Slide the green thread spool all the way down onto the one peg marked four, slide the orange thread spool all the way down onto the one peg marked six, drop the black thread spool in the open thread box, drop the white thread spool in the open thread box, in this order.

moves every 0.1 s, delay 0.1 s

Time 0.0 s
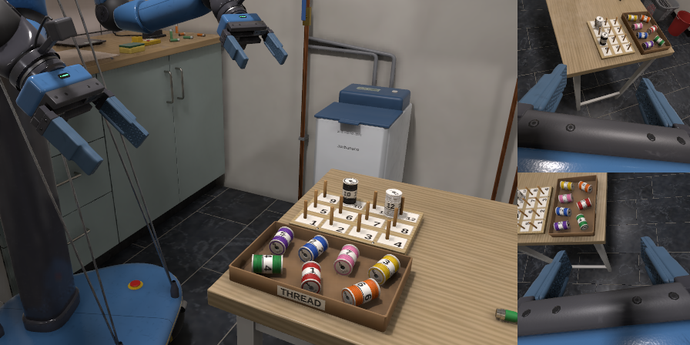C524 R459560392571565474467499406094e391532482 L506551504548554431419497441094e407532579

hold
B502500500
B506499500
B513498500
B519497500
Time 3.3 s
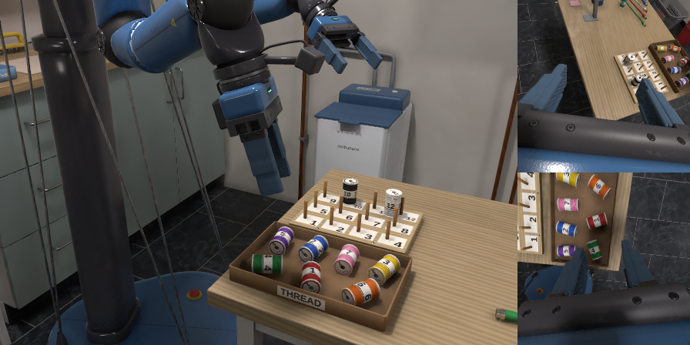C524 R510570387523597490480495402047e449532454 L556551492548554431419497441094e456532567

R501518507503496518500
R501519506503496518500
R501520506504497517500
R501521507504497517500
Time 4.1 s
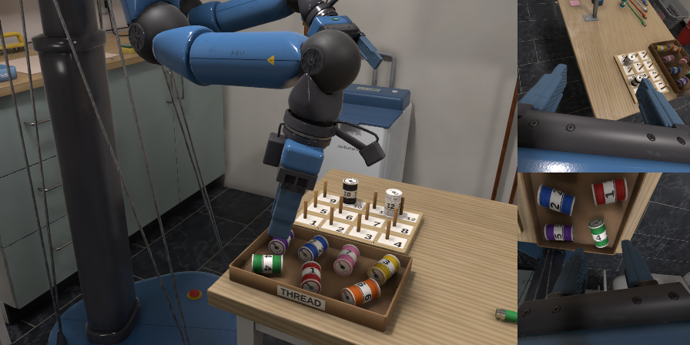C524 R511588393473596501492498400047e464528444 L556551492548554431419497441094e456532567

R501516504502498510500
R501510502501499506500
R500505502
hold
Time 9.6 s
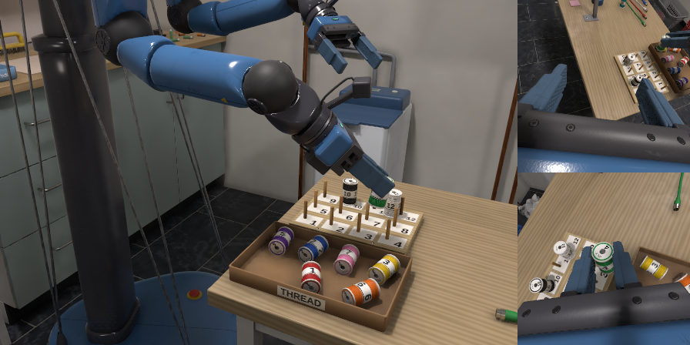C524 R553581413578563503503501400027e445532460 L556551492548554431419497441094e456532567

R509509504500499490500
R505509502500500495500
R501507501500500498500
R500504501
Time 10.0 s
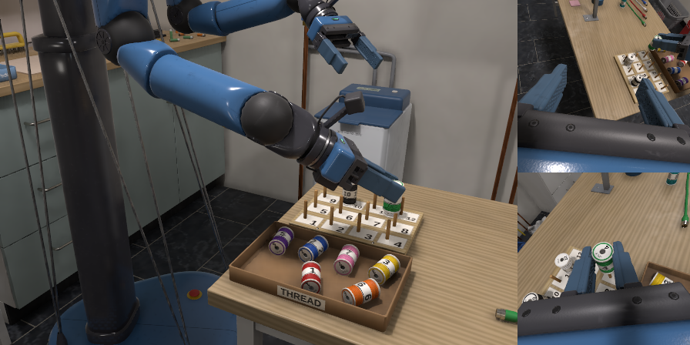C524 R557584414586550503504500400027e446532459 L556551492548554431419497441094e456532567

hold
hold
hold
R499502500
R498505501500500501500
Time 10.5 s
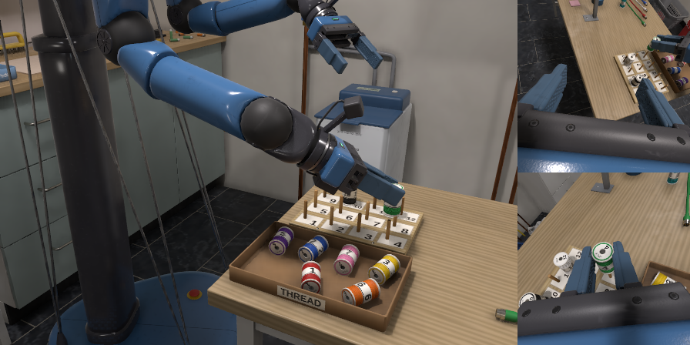C524 R557585415587550503504500400027e446532459 L556551492548554431419497441094e456532567

R498506501
R499506500
R500506500
R500506500
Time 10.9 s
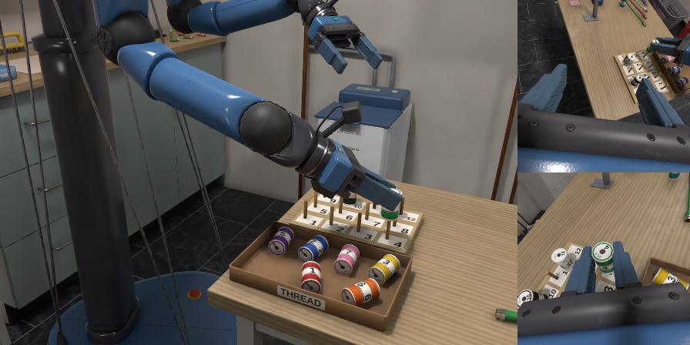C524 R557588415586550503504500400027e446532459 L556551492548554431419497441094e456532567

R500505500
R500504500
hold
R500500500
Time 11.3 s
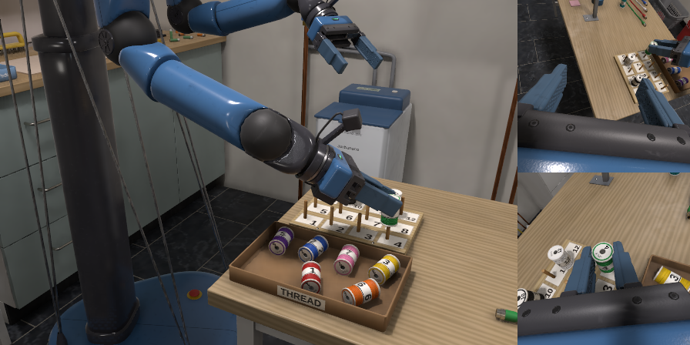C524 R557590415586550504504500400027e447532459 L556551492548554431419497441094e456532567

hold
hold
R500506500
R499511500
R499513500
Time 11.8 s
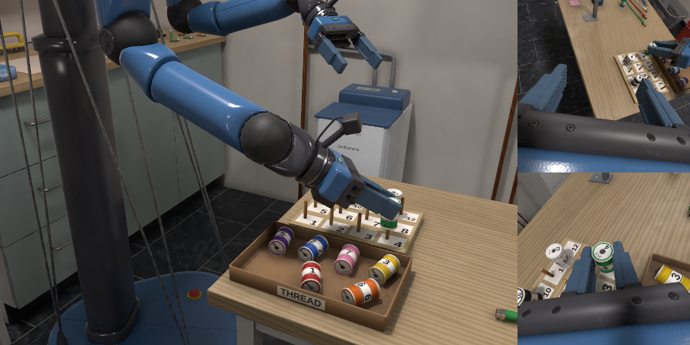C524 R557592415586550504504500400027e447532458 L556551492548554431419497441094e456532567

R500513500
R500510500
R499505500500500500515
R499502500500500500505
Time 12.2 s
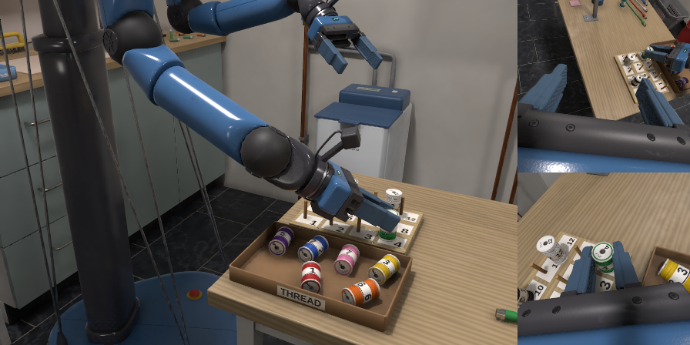C524 R557597415586550503504500400027e449532457 L556551492548554431419497441094e456532567

R500501500
R500501500
hold
hold
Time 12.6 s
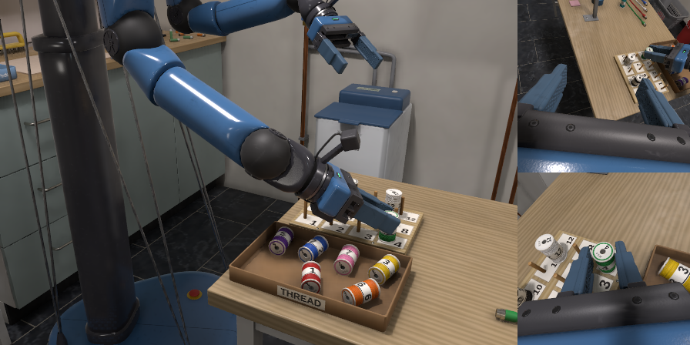C524 R557597415586550504504500400032e450532456 L556551492548554431419497441094e456532567

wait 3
R500495500
R500489500
R499481500
R499476500500500501500
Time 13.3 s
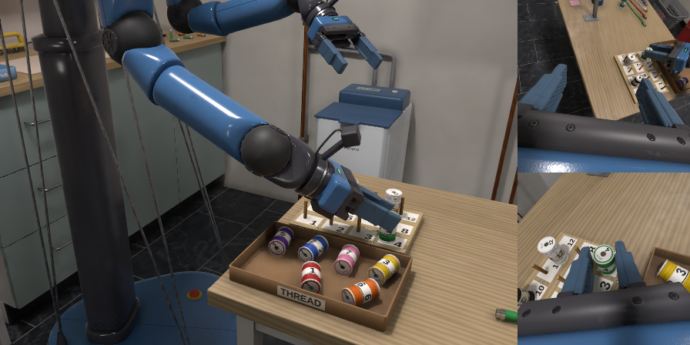C524 R557595415586550504504500400032e449532457 L556551492548554431419497441094e456532567

R498477497499498505500
R498481494497497508500
R497488490496497512500
R495494488496496515500
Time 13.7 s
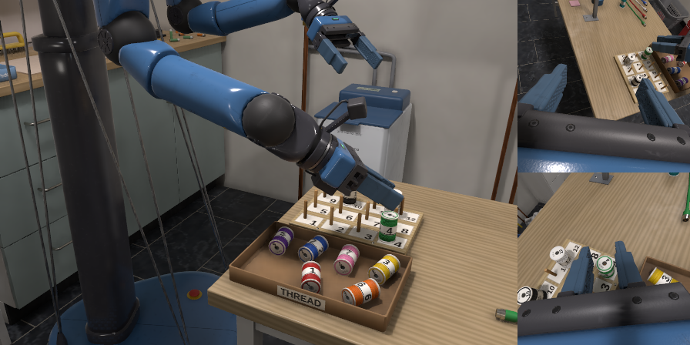C524 R556586413583556504506498400032e447532459 L556551493548554431419497441094e456532567

R494496486496495517500
R494497485495495517500
R494497485495495517500
R493498486495495517500
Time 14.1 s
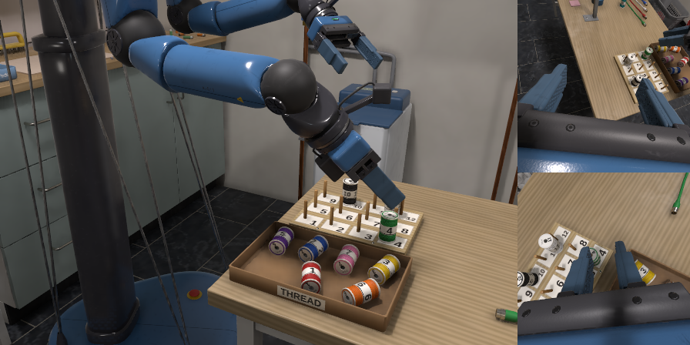C524 R553583406564577505515493401032e454531453 L556551492548554431419497441094e456532567

R493498486495495517500
R493498486495495518511
R493497486495495518500
R493497485495495517500
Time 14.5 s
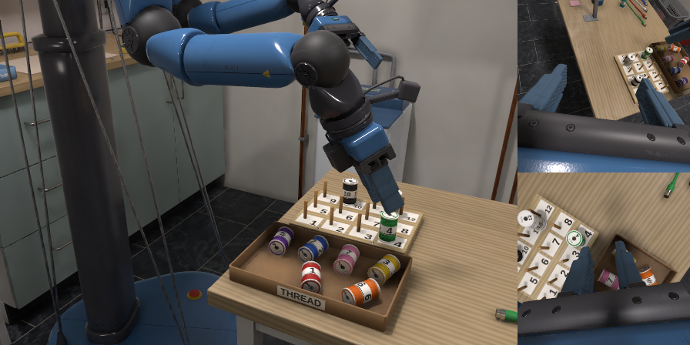C524 R550582400541591502525491404032e463529446 L556551492548554431419497441094e456532567

R493498485495496517500
R493498486495496517500
R493497486495495517500
R492497485495495518500
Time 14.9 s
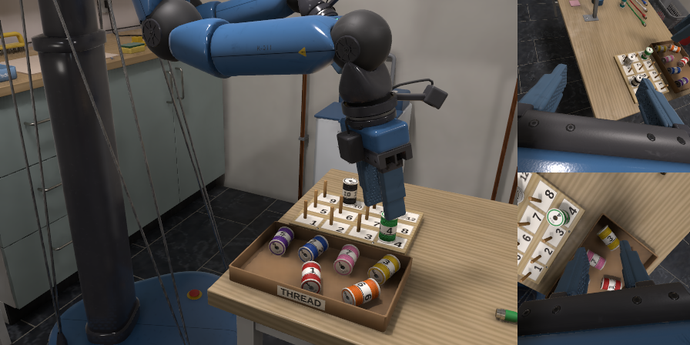C524 R547582394516599496534491406043e473525441 L556551492548554431419497441094e456532567

R492498484495495518500
R493498485495495517500
R493497485495495517500
R493497485495495517500
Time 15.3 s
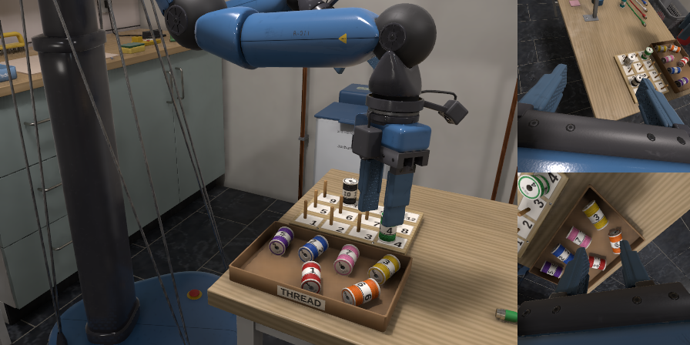C524 R544581387493599490542494410043e481521437 L556551492548554431419497441094e456532567

R493498486495495516500
R494498487495496514500
R496498490497497510500
R497498494498498506500
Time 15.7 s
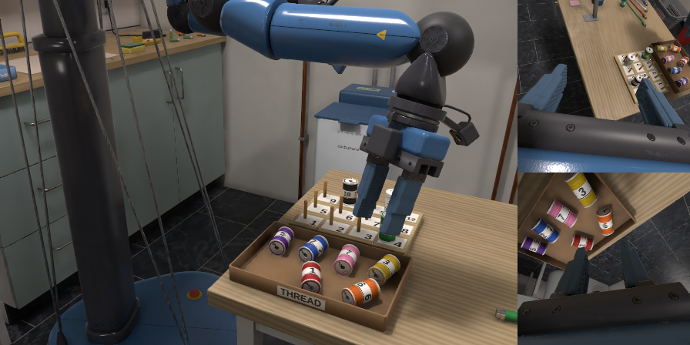C524 R541580380469593481550499413043e492513432 L556551492548554431419497441094e456532567

R498499498499499503500
hold
R500499500
hold
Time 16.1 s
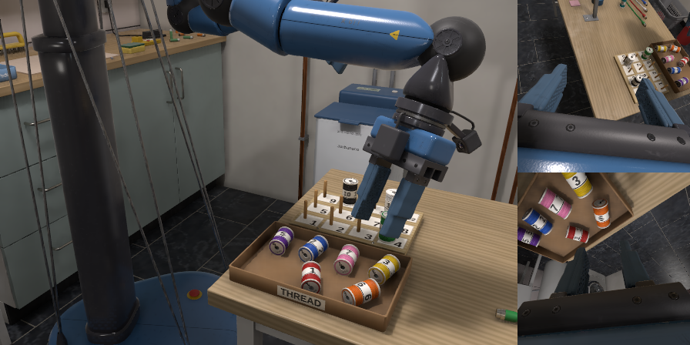C524 R540580379465591479551500414043e493512432 L556551492548554431419497441094e456532567

R500500500
R500505500e501505500 L500505500e500505500
R500513500e501513500 L500513500e500513500
R500520500e501519500 L500520500e500519500
R500524500e501520500 L500523500e499521500
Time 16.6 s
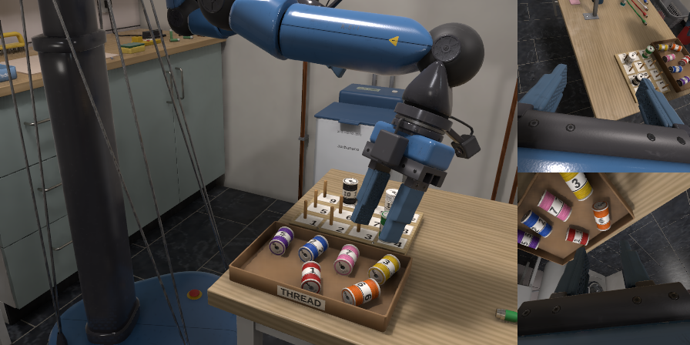C524 R540584379465591479551500414043e493517432 L556555492548554431419497441094e456537567

R500524500e501519500 L500524500e499520500
R500521500e501519500 L500521500e500519500
R500515500e500520501 L499514500e500520500
Re499515501 L499506500e501514500
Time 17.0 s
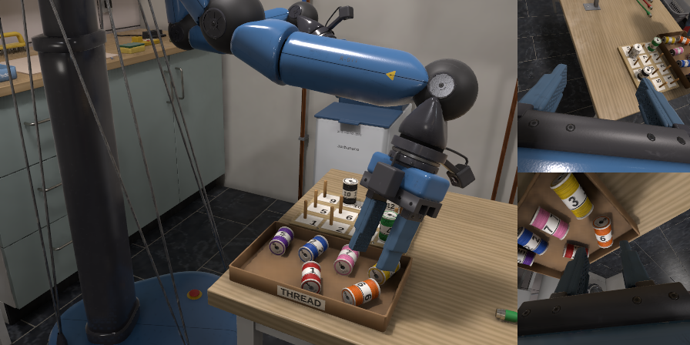C524 R540593379465591479551500414043e493523431 L556565492548554431419497441094e456544567

hold
hold
hold
hold
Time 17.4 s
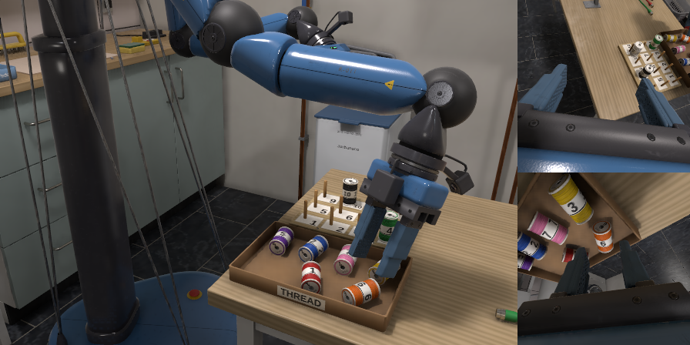C524 R540595379465592479551500414043e493527432 L556566492548554431419497441094e456547567

R497504499500501500495
R495509497
R495514496
R497516497
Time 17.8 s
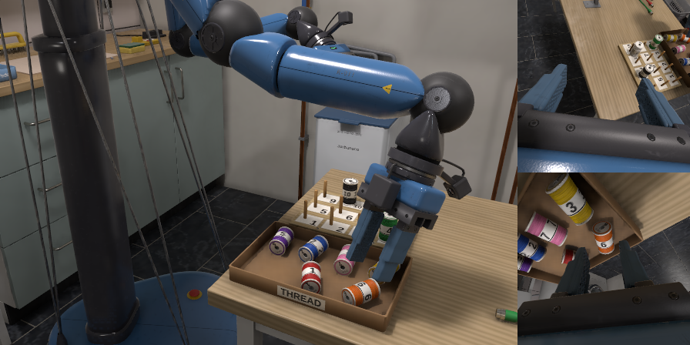C524 R539597379465591480550500414038e493527431 L556566492548554431419497441094e456547567

R498516499
R499513500
R500509500
R500505500
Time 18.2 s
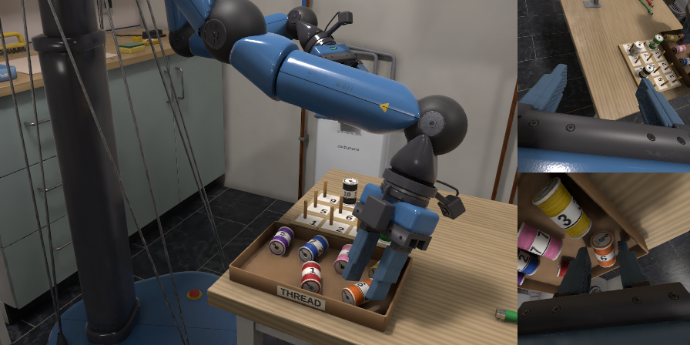C524 R538604378465591480550500414038e495525430 L556566492548554431419497441094e456547567

hold
hold
R500500500500500500462
hold
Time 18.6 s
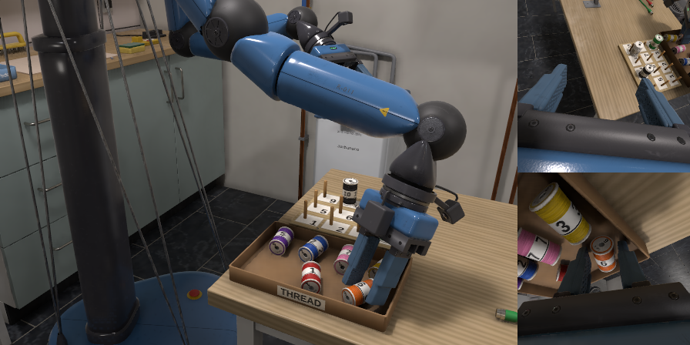C524 R538605378465591480550500414038e495525430 L556566492548554431419497441094e456547567

hold
hold
hold
hold
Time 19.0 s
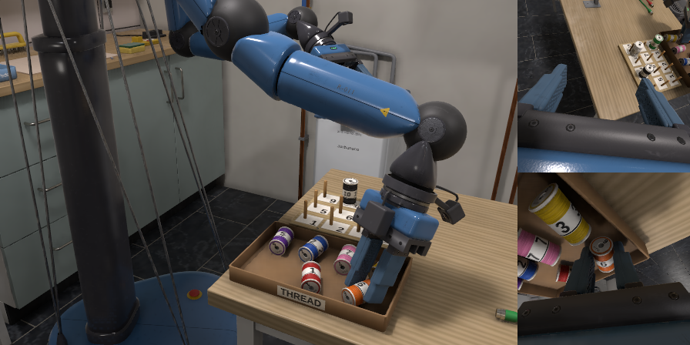C524 R539605378465591480550500414027e495524429 L556566492548554431419497441094e456547567

hold
hold
R500495500
R500490501
R500485504502500498500
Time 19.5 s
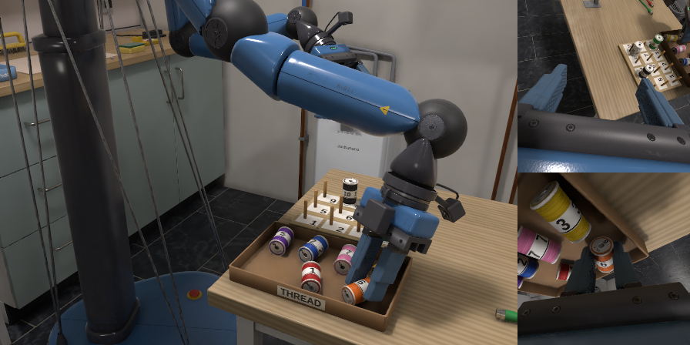C524 R539603378465591480550500414027e494525430 L556566492548554431419497441094e456547567

R500482509505499496500
R500482514508497493500
R501484518510496490500
R502487521512496489500
